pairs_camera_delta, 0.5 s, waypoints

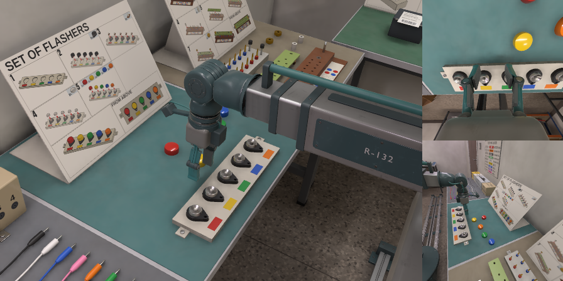R -23 60 1053, -7 78 63, 50 -52 69, 50. Camera 771, 6 -77 -63

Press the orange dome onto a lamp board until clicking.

position x=+12 y=-83 z=+116 rotation rx=+0.3 ry=+0.1 rz=-0.1
